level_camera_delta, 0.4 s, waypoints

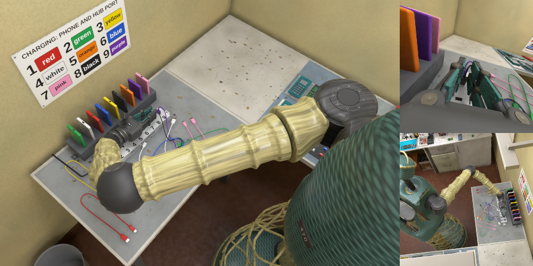R -129 1041 742, 61 15 77, 78 0 -62, 15. Camera 1117, 6 84 53, 100 -7 0

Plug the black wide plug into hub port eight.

R500515500499500500491
